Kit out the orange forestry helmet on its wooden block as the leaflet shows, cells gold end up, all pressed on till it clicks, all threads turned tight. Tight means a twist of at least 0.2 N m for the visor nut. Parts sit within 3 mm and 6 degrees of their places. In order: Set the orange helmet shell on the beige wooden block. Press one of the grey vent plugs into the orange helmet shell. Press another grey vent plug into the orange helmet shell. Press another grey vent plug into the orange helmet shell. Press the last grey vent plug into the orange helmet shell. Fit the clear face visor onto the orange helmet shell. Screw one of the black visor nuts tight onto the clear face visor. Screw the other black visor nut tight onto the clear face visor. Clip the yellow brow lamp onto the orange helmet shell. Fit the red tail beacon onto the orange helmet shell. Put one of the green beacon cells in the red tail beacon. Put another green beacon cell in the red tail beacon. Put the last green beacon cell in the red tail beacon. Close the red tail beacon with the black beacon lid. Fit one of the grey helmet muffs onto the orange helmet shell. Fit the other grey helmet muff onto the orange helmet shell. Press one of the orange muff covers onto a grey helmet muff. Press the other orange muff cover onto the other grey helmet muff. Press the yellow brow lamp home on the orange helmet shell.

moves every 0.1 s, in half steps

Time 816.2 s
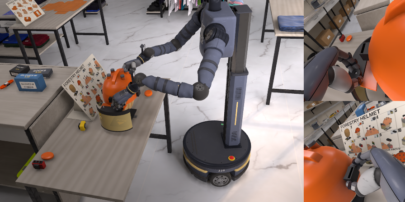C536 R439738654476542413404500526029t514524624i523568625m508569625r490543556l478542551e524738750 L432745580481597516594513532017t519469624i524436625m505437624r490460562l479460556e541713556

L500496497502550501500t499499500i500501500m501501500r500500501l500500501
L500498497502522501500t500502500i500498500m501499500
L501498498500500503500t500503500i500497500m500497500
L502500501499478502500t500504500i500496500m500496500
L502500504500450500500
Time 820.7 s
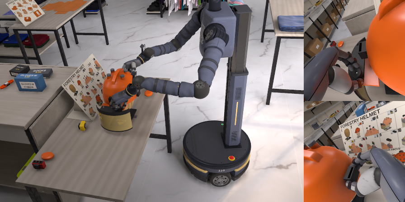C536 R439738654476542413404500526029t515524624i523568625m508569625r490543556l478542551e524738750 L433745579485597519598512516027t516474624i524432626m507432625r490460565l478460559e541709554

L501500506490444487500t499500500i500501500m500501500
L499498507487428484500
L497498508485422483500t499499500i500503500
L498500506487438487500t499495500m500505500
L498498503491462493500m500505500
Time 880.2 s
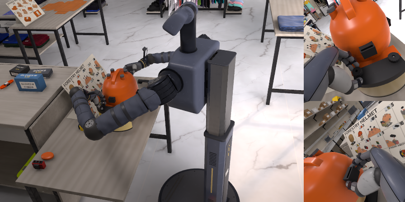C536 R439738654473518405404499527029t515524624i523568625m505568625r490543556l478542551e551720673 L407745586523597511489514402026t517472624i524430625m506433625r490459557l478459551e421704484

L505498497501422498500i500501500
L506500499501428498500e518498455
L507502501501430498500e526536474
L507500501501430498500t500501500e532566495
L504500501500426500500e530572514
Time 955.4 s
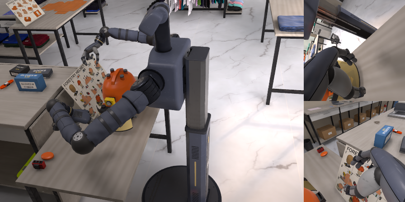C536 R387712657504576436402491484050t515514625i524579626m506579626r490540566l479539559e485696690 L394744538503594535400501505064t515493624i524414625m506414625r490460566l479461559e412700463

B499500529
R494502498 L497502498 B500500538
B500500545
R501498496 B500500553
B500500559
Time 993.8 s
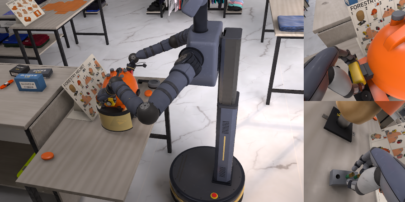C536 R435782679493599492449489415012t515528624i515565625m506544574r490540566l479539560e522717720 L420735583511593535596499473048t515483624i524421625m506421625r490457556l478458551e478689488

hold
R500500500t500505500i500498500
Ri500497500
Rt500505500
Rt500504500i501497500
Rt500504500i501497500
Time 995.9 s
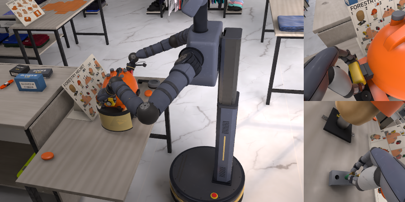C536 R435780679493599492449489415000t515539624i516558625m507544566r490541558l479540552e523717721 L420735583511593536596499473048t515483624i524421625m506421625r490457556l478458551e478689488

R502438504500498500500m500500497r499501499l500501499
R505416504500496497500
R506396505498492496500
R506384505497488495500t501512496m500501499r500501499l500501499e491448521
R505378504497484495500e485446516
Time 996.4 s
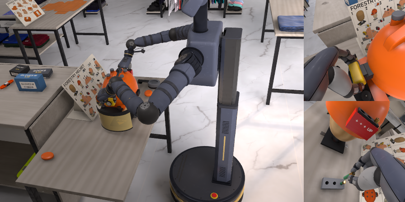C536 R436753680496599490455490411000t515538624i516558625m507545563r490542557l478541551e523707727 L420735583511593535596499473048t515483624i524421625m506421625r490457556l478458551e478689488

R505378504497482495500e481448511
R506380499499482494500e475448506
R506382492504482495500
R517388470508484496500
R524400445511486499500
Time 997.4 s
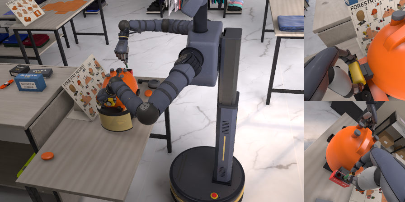C536 R441718659501600499474499404000t515538624i516558625m507545562r490542556l478542551e508689723 L420735583511593536596499473048t515483624i524421625m506421625r490457556l478458551e478689488

R501510498
hold
hold
R502502501499500504500
R502506501497500508500
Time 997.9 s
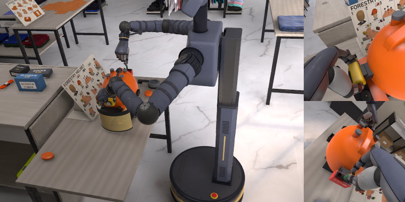C536 R441719659499600498474498404000t515538624i516558625m507545562r490542556l478542551e509690723 L420735583511593536596499473048t514483624i524421625m506421625r490457556l478458551e478689488

R502514501
R500518503
R502512501
hold
R499504502
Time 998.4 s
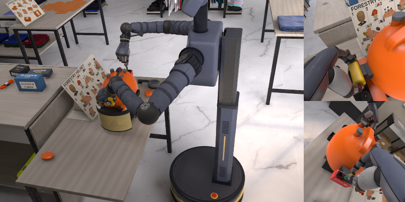C536 R441721659498600497474496404000t515538624i516558625m507545562r490542556l478542551e510692724 L420734582510593536596499474048t514483624i524421625m506421625r490457556l478458551e478689488

hold
R500502500
R500492500
R499482502
R498484499
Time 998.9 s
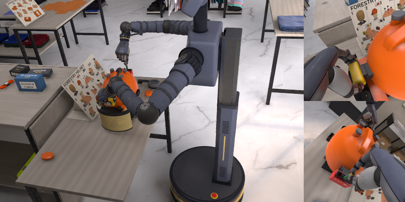C536 R441719659498600497474497404000t515538624i516558625m507545562r490542556l478542551e510691724 L420735583511593535596499473048t514483624i524421625m506421625r490457556l478458551e478689488

hold
hold
hold
R500502503496500502500
R502506504495500503500
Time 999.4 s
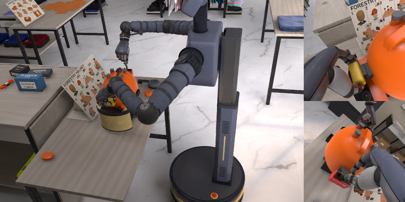C536 R441719659497600495474495404000t515538624i516558625m507545562r490542556l478542551e510691724 L420735583511593536596499473048t514483624i524421625m506421625r490457556l478458551e478689488

R502508504
R502506501
hold
R502502501
hold
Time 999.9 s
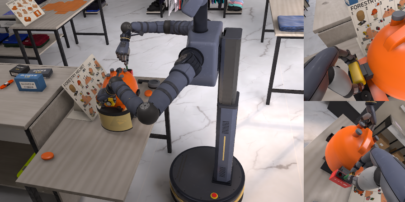C536 R441720659496600495474494404000t515538624i516558625m507545562r490542556l478542551e511692725 L420735583511593536596499473048t514483624i524421625m506421625r490457556l478458551e478689488

R499500502
hold
R497500500
R498500499
R500500497
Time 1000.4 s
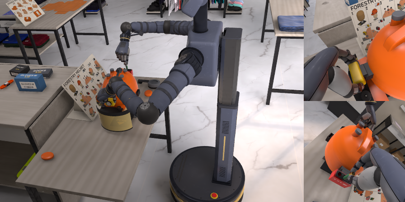C536 R440720659497600495474494404000t515538624i516558625m507545562r490542556l478542551e511692724 L420735583511593536596499473048t514483624i524421625m506421625r490457556l478458551e478689488

hold
R501500498
hold
R503500500
hold
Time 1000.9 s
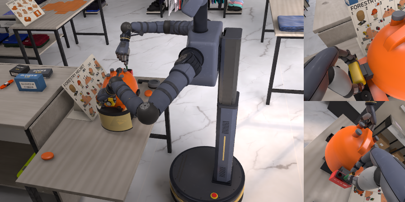C536 R441720659496600495474494404000t515538624i516558625m507545562r490542556l478542551e511692724 L420735583511593536596499473048t514483624i524421625m506421625r490457556l478458551e478689488

R503500502
hold
R500502503
R499508502 Lt506455483m499525492
R500512500
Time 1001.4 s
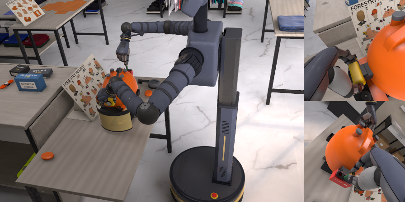C536 R441720659496600495474494404000t515538624i516558625m507545562r490542556l478542551e512692725 L420735582511593536596499473048t515483624i524421625m506421625r490457556l478458551e478689488

R500510500
hold
hold
R499492502
R499482502
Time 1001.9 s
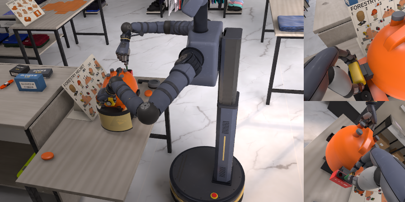C536 R441720659496600495474494404000t515538624i516558625m507545562r490542556l478542551e511693725 L420735582511593535596499473048t515483624i524421625m505421625r490457556l478458551e478689488

R498486499
hold
R500498500
hold
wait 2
R500502500499500502500
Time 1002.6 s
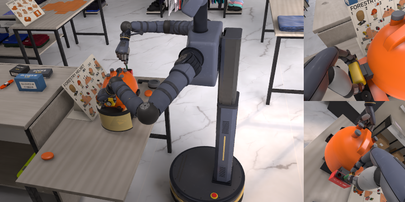C536 R441718659496600495474494404000t515538624i516558625m507545562r490542556l478542551e511692724 L420735583511593536596499473048t515483624i524421625m505421625r490457556l478458551e478689488

R500504500
R499504502497500500500
hold
R500502500
R500504500
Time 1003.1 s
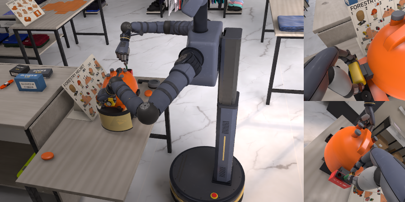C536 R440719659496600493474492404000t515538624i516558625m507545562r490542556l478542551e511693725 L420735583511593536596499473048t515483624i524421625m505421625r490457556l478458551e478689488

R502504501
R503502502
hold
R499500502
R496500502
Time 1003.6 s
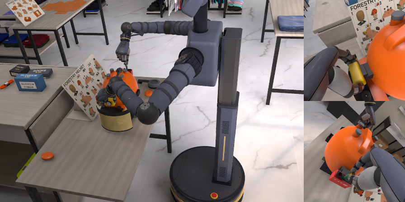C536 R441720659496600493474492404000t515538624i516558625m507545562r490542556l478542551e512693725 L420735583511593536596499473048t515483624i524421625m505421625r490457556l478458551e478689488

hold
R497500498
Lt504454483
R500500497
R502500497
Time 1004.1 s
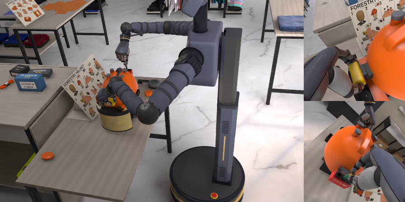C536 R440720659496600493474492404000t515538624i516558625m507545562r490542556l478542551e511693724 L420735583511593536596499473048t515483624i524421625m505421625r490457556l478458551e478689488

hold
R504500498
R504500501
R503500502
R502498504
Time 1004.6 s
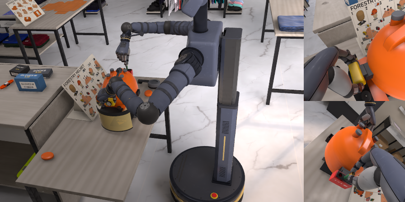C536 R441720659496600493474492404000t515538624i516558625m507545562r490542556l478542551e512693725 L420735583511593536596499473048t514483624i524421625m505421625r490457556l478458551e478689488

R502500504
R499506502
R497512500
hold
hold
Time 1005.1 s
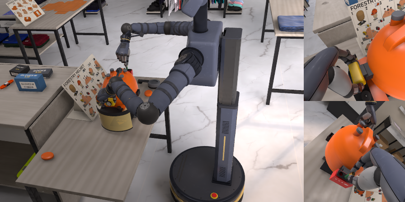C536 R441721659496600493474492404000t515538624i516558625m507545562r490542556l478542551e512694725 L420735583511593536596499473048t514483624i524421625m505421625r490457556l478458551e478689488

R500500500
hold
R500502500
R500512500e502498501
R500522500
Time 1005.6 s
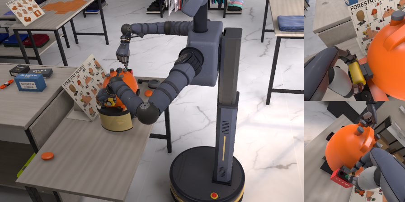C536 R440723659496600493474492404000t515538624i516558625m507545562r490542556l478542551e512694725 L420735583511593536596499473048t514483624i524421625m505421625r490457556l478458551e478689488

R502524501
R502522501t501509497i502490497r500501500
R500514500t500503499i500497499
Rt500499500i500501500r500499500
Rt500498500i499502500r500499500
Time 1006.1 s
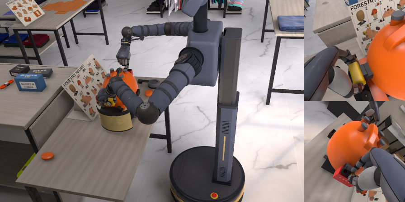C536 R441727659496600493474492404000t515537624i516559625m507545562r490542556l478542551e513696725 L420735583511593536596499473048t514483624i524421625m505421625r490457556l478458551e478689488

Rt500497500i500503500
hold
Rt500497500m500500501
Rt500497500i499500500m500500502r500498503l500499501
R500496500t500497500m500499507r500499506l501498505
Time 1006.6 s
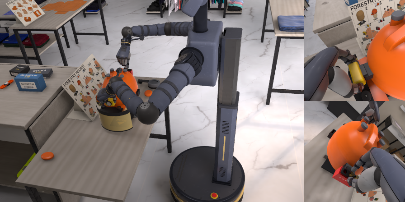C536 R441727659496600493474492404006t515533624i515562625m507545564r490540558l478541552e513696725 L420735583511593536596499473048t514483624i524421625m505421625r490457556l478458551e478689488

R500484500m500499505r500499505l500499504
R501470498i500500501m499499507r500500503l500499503
R501464498i500501500m499500505r500500502l501498503
R500466497m500500505r500500502
R498478499m500500502r500500502l501499502
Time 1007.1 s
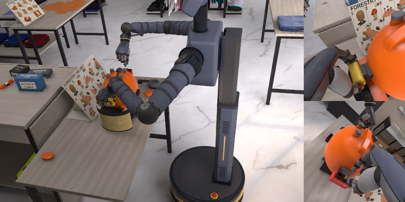C536 R441720659496600493474492404007t515532624i515563625m506544573r490540563l479538557e512693725 L420735583511593536596499473048t514483624i524421625m505421625r490457556l478458551e478689488

Rm500500502r500500502l500500501
Rr500500502
Rl500501501
R499500504t501496500i500502500
R485498522l500501501
R469500542500504500500t500497500
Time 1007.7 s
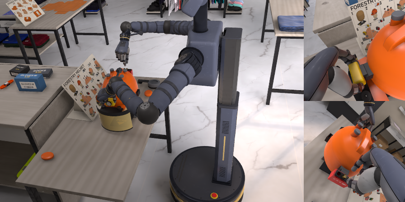C536 R440719660496600493474492404009t515530624i515564625m506544575r490540566l479539559e511692724 L420735583511593536596499473048t514483624i524421625m505421625r490457556l478458551e478689488

R451522561500510500500
R445554572500514500500
R457590560500516500500e505526497
R474612543502518501500
R489622527502518501500
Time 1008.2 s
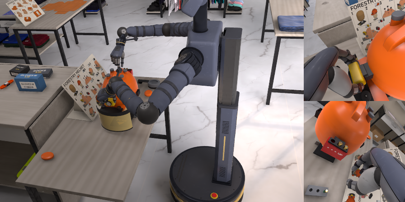C536 R428733675496600493463492407011t515528624i516565625m506544575r490540566l479539559e512698723 L420735583511593536596499473048t514483624i524421625m505421625r490457556l478458551e478689488

R498626519502518501500
R500626513500518500500
R499622507500514500500e513544487
R500598503502510501500e506534487
R502568501
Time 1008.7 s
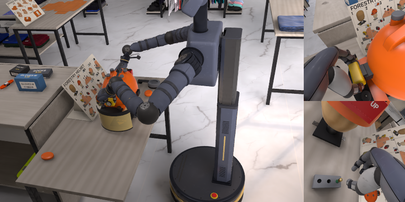C536 R427768679495600495449493414011t515528624i516565625m506544575r490540566l479539559e515711720 L420735583511593536596499473048t514483624i523421625m505421625r490457556l478458551e478689488

R501536498
hold
hold
hold
hold
R502518501500502500500
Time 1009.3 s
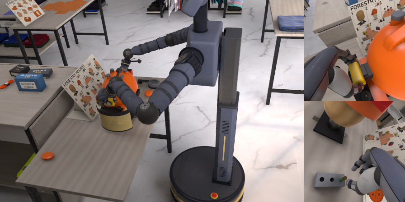C536 R427773679494600495449493414011t515528624i516565625m506544575r490540566l479539559e516713719 L420735583511593536596499473048t514483624i523421625m505421625r490457556l478458551e478689488

R503536502
R503544502
R500536500501500498500
R501520498
R501508498500500500500
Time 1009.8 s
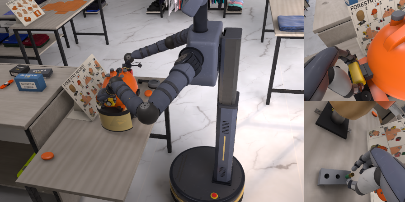C536 R428782680495600495448494415011t515528624i516565625m506544575r490540566l479539559e515716716 L420735583511593536596499473048t514483624i523421625m505421625r490457556l478458551e478689488

hold
Rt500504500i500497500
Rt500505500i500496500
Ri500496500
Rt500504500i500496500
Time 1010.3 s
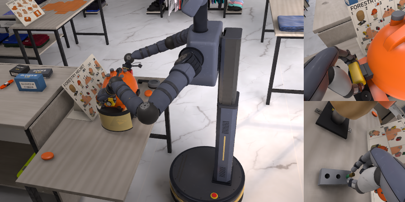C536 R428782679495600495448493415005t515532624i516562625m506544575r490540566l479539559e515717716 L420735583511593536596499473048t514483624i523421625m505421625r490457556l478458551e478689488

Rt500503500i500496500
Rt500503500i500496500
Rt500503500i501495500
Rt500504500i500497500
Rt501504499i501496499m500500499
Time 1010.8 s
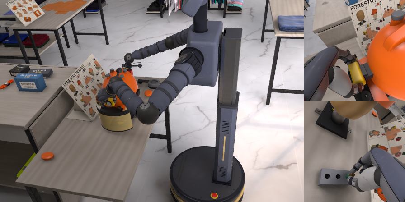C536 R428782679495600495448493415000t515535625i516558626m506544575r490540566l479539559e515717716 L420735583511593536596499473048t514483624i523421625m505421625r490457556l478458551e478689488

Rt501509497i502491496m500500497r500500498l500500498
Rt501513495i502486494r500500497l501500497
Rm500500497
Rt501514495i502487495m500500497r500500497l501501497
Rm500500497r500500497
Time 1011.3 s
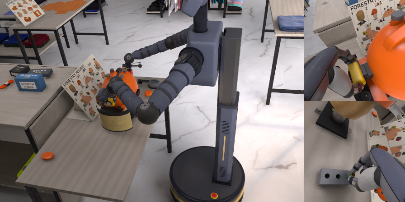C536 R428782679495600495448493415000t515536624i516556625m506544571r490540562l479539556e515717716 L420735583511593536596499473048t514483624i523421625m505421625r490457556l478458551e478689488

Rm500500497l500500498
R500496500m500500497r500500497l500500498
R502482501
R502462501m500500497r500501497l500501498
R502436501500498500500
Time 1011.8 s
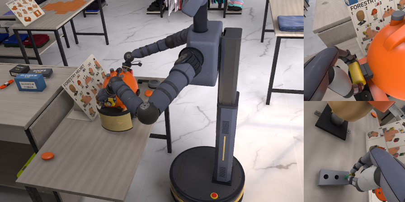C536 R428778680495600495448493415000t515536624i516556625m506544567r491540558l479540553e516715717 L420735583511593536596499473048t514483624i523421625m505421625r490457556l478458551e478689488

R502412501501496498500m500500497l500501498e499458527
R503390502501492498500r499501499e495446529
R506380499501488496500
R507376498501486496500t502513495m500501498r499501499l500501500
R508374493502484497500
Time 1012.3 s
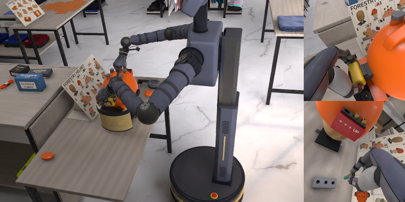C536 R429752680497600496454495411000t515536624i516556625m506544564r490541557l478541551e515702724 L420735583511593536596499473048t514483624i523421625m505421625r490457556l478458551e478689488

R513376487502484497500
R519380477502484497500t502513496r500502499e479442504
R532392459504484495500e486446504
R546406442504484495500e490458503
R554432423502488497500e493476499
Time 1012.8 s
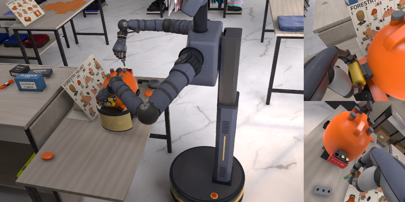C536 R437718671500600499469499405000t515536624i516556625m507545562r490543556l478542551e511689725 L420735583511593536596499473048t514483624i523421625m505421625r490457556l478458551e478689488

R553462414501490498500e492488497
R537502435
R517530465
R506528487
R501512498498500499500
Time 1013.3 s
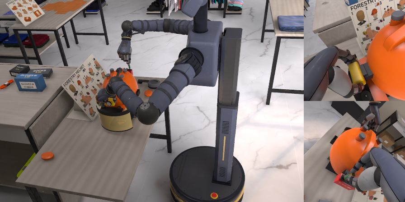C536 R445717657501600500473501404000t515536624i516556625m507545562r490543556l478542551e510689724 L420735583511593536596499473048t514483624i523421625m505421625r490457556l478458551e478690488

R500500500
hold
hold
R500502500497500500500
R500504500496500502500
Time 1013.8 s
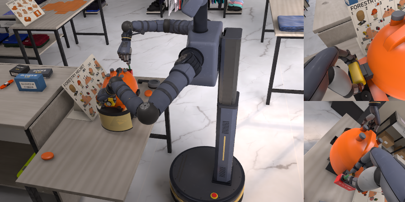C536 R445718657501600499473499404000t515536624i516556625m507545562r490543556l478542551e510690724 L420735583511593536596499473048t514483624i523421625m505421625r490457556l478458551e478690488

R500504500498500503500
hold
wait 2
R502502501
R500504503
hold
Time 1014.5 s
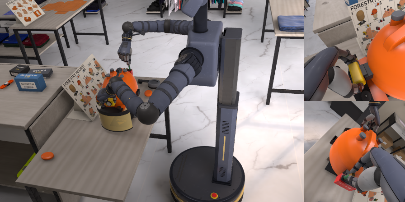C536 R445719657499600498474498404000t515536624i516556625m507545562r490543556l478542551e511691725 L420735583511593536596499473048t514483624i523421625m505421625r490457556l478458551e478690488

R500502500
R500510500
R500516500
R502512501
hold
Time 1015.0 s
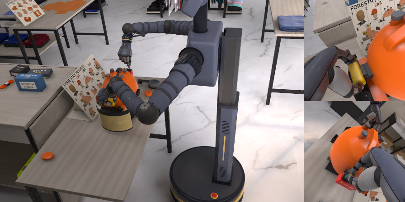C536 R445722657500600498474498404000t515536624i516556625m507545562r490543556l478542551e512692725 L420735583511593536596499473048t514483624i523421625m505421625r490457556l478458551e478690488

hold
hold
R500512500
R500524500t503514496i502488496
R502526501
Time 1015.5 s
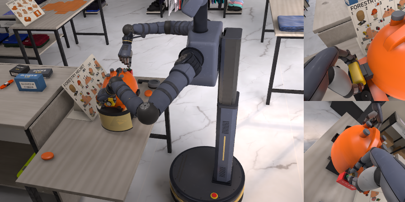C536 R445724657500600498473498404000t515537624i516556625m507545562r490543556l478542551e512693725 L420735583511593536596499473048t514483624i523421625m505421625r490457556l478458551e478690488

R502520501t502510497i502490497
R500512500t500503499i501496499
Rt499498500i500500499
Rt499497500i499501499
Rt500497500i499503500
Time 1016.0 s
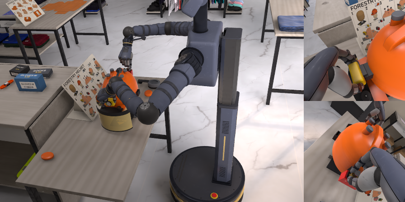C536 R445727657500600498474498404002t515534624i516558625m507545562r490543556l478542551e513695725 L420735583511593536596499473048t514483624i523421625m505421625r490457556l478458551e478690488

Rt500497500
Rt500498500i500503500m500500501r500500501
Ri500502500m500499505r500498504l501498503
Rt500499500i500502500m500499504r500499503l500499503
Rm500499507r500498506l501498505
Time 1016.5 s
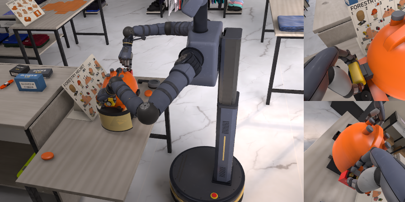C536 R445727657500600498474498404006t515532624i516562625m507544566r490542559l478541553e513695725 L420735583511593536596499473048t514483624i523421625m505421625r490457556l478458551e478690488

R500498500r500499504l500499503
R500484500r500500504
R501470498m500500502r500500502l500500502
R501464498m500500502r500500502
R500466500m500500502r500500502
